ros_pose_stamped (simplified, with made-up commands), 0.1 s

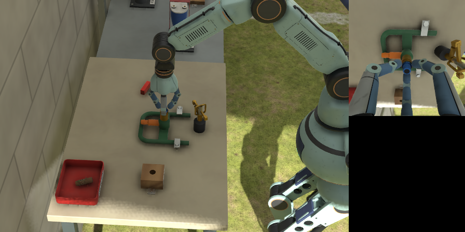R 540 57 954, -1 0 -100, -92 39 1, 27, tips 0 -22 146, 18 10 146, -19 10 146. Base. Camera 310 1494 2265, 10 -73 -68, -99 -15 1
pose: {position: {x: 0.5403, y: 0.0569, z: 0.9540}, orientation: {x: 0.550, y: -0.835, z: -0.002, w: 0.002}}
gripper: {position: 0.0266}
thumb: {thumb_x: 0.0000, thumb_y: -0.0216, thumb_z: 0.1461}
index: {index_x: 0.0183, index_y: 0.0104, index_z: 0.1456}
middle: {middle_x: -0.0186, middle_y: 0.0104, middle_z: 0.1458}
base: {forward: 0.0000, left: 0.0000, turn_left: 0.000}

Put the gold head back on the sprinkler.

pose: {position: {x: 0.5404, y: 0.0569, z: 0.9547}, orientation: {x: 0.550, y: -0.835, z: -0.001, w: 0.002}}
gripper: {position: 0.0348}
thumb: {thumb_x: 0.0000, thumb_y: -0.0266, thumb_z: 0.1466}
index: {index_x: 0.0230, index_y: 0.0132, index_z: 0.1466}
middle: {middle_x: -0.0229, middle_y: 0.0133, middle_z: 0.1469}
base: {forward: -0.0002, left: -0.0001, turn_left: 0.000}
